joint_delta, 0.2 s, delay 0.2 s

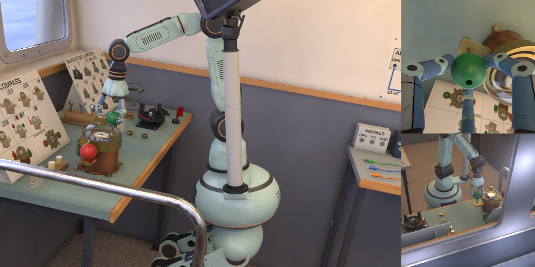R joints -16 -1 110 -3 61 -65, 370 105 152, 0 0 -100, 12 99 0, 47, tips 0 -31 146, 28 17 146, -27 15 146. Torso joints 151. Base. Camera -156 1720 705, 11 -94 -32, -98 -17 14

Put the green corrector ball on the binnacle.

R504531543498426502485t500516494i479488491m520489491
